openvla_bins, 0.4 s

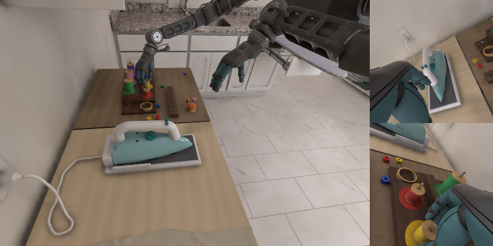R -205 -222 973, -6 74 67, -51 56 -66, 37, tips 14 20 124, 24 72 126, 7 71 125, -10 43 57. L 147 -140 626, -6 73 68, 91 -24 34, 96, tips 15 12 123, 21 -106 124, 4 -106 125, -13 -107 122. Base. Camera 567, 6 -73 -68

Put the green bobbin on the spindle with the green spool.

134 109 114 128 128 128 122 129 129 128 128 128 128 128 128 128 128 127 133 128 128 128 128 128 128 255 128 128 128 128 128 128 128 128 128 128 128 128 128 128 128
